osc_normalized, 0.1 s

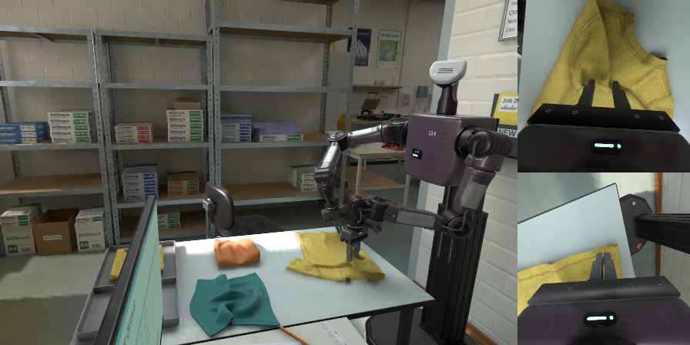R 374 -203 23, -33 9 -94, -90 25 34, 3. L 473 77 45, -1 0 -100, 92 40 0, 32. Base. Camera 1134 1093 662, -26 -94 -24, -97 26 2

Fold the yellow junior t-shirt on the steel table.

[0.000, 0.000, 0.000, 0.000, 0.000, 0.000, 0.94, 0.001, -0.001, -0.025, -0.003, 0.003, 0.003, 0.42, 0.000, 0.000, 0.000]
